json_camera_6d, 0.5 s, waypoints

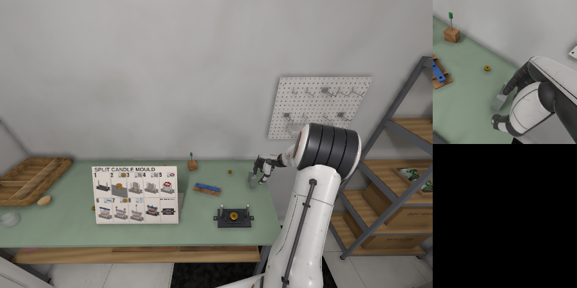R 234 182 967, -26 82 51, -20 -56 80, 32, tips 21 29 177, 21 104 178, 9 62 105, -14 57 93, -30 56 84. Base. Head -13 37. Camera 856, 0 -81 -59
{"arm": {"position": [0.234, 0.182, 0.967], "rotation": [-0.945, -0.108, -0.307, -0.196, -0.562, 0.803], "gripper": 0.032, "thumb": [0.021, 0.029, 0.177], "index": [0.021, 0.104, 0.178], "middle": [0.009, 0.062, 0.105], "ring": [-0.014, 0.057, 0.093], "little": [-0.030, 0.056, 0.084]}, "base": [0.000, 0.000, 0.000], "head": [-0.234, 0.641]}

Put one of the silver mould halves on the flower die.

{"arm": {"position": [0.254, 0.159, 1.008], "rotation": [-0.950, -0.188, -0.251, -0.098, -0.582, 0.807], "gripper": 0.032, "thumb": [0.021, 0.029, 0.177], "index": [0.021, 0.103, 0.178], "middle": [0.009, 0.062, 0.105], "ring": [-0.014, 0.057, 0.094], "little": [-0.030, 0.056, 0.084]}, "base": [0.000, 0.000, 0.000], "head": [-0.234, 0.641]}
